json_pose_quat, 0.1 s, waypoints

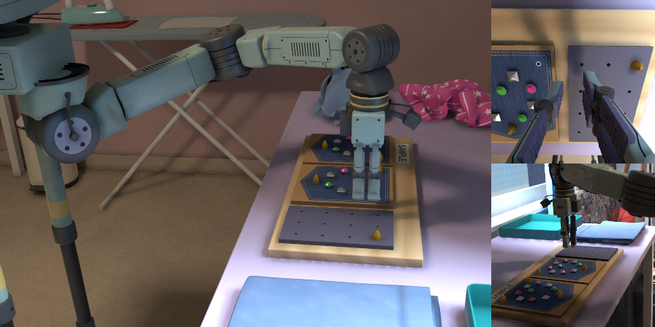R 778 7 77, 0 0 -100, -3 -100 0, 25. Camera 761 -970 556, -18 90 -40, 98 17 -6
{"arm": {"position": [0.778, 0.007, 0.077], "rotation": [0.000, -1.000, 0.017, 0.002], "gripper": 0.025}}

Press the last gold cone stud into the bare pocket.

{"arm": {"position": [0.784, -0.023, 0.078], "rotation": [-0.001, -1.000, 0.016, 0.001]}}
